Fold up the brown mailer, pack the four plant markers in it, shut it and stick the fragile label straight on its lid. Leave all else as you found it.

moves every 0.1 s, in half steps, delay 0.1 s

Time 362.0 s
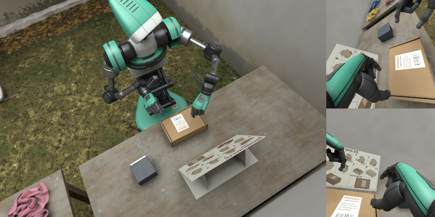C558 R457765407556567452507438422044t515507625i515588626m506544574r490540566l479539560e361798470 L516766409498600494563506578045t515494625i515412625m506456574r490460566l479461560e546749506

R397452430500500502500 L558458531i500497500
R397452432 L559458528
R419460448 L548468522
R457478472 L525484513
hold
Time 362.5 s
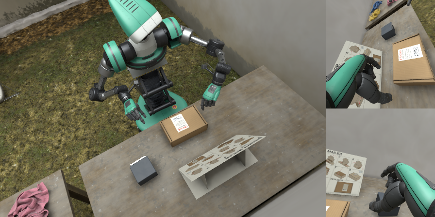C558 R436755393556568452508438422050t515503624i515591626m506544574r490540566l479539560e344787467 L528758415498600494563506578050t515498625i515409625m506456574r490460566l479461560e550746510

L500500500
hold
hold
hold
hold
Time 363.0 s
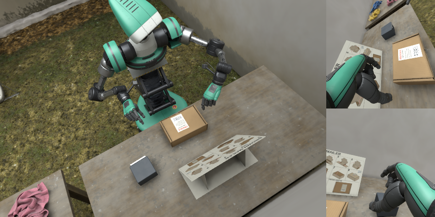C558 R436755393556568452508438422050t515503624i515591626m506544574r490540566l479539560e345787467 L528758415498600494563506578050t515498625i515409625m506456574r490460566l479461560e550746510

hold
hold
hold
hold
